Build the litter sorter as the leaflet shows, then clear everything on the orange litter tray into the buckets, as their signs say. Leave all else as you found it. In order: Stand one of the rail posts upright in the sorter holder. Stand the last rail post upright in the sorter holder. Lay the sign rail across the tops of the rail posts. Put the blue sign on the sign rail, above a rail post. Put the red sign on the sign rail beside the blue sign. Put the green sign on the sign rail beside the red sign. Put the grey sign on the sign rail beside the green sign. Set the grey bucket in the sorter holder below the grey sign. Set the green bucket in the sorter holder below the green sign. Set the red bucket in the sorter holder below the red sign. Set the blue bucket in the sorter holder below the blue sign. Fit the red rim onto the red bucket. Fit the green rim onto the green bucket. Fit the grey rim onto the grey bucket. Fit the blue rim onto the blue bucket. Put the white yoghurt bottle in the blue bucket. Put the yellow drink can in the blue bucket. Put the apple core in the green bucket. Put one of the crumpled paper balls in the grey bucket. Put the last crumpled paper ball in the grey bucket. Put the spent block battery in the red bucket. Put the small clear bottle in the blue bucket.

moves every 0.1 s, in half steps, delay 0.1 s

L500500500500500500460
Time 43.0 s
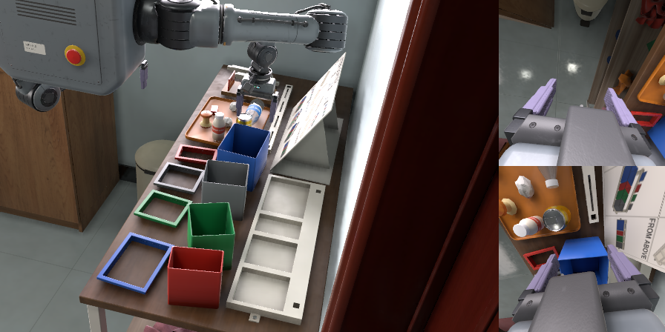C537 R522718608500600500597500477094e553620549 L416725657500600500597500477094e365698588

R500492500 L497502503500496500460
R500480500 L489506506500490497460
R501472504502500499500 L476514515501478494500
R499472511504500499500 L460524523501466492460
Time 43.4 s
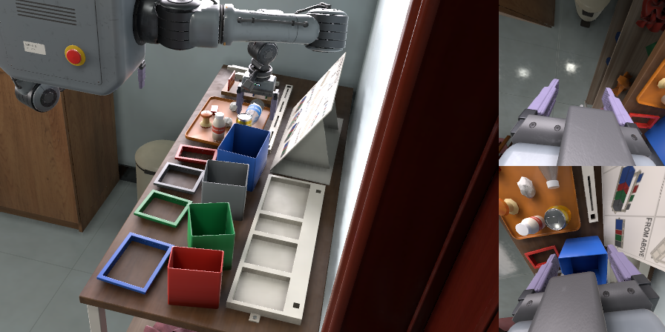C537 R522715608500600500597500477094e553620548 L415726658502600500599499483077e365698588

R498474533514500498500 L447532531501456489463
R501476561526500494500 L440536537503446487500
R503478578536500491500 L435538541505442488500
R502478587541500490500 L434540542507442486500
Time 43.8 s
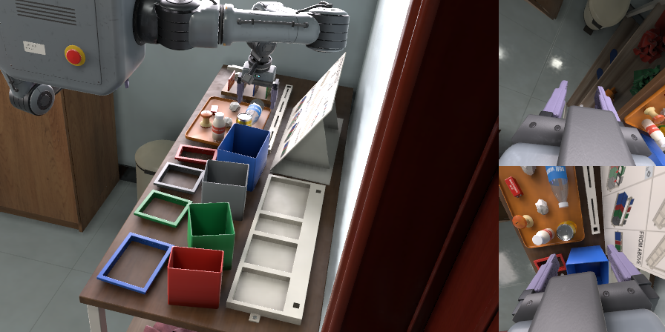C537 R523710618504599515597500477094e554619547 L403733666510599503598490519053e362699584

R500480581542500491500 L438536538507446489500
R497484575542500491500 L446532535506452492500
R498486569542500491500 L458524527508464494500
R496488564542500491500 L473514517505478496500
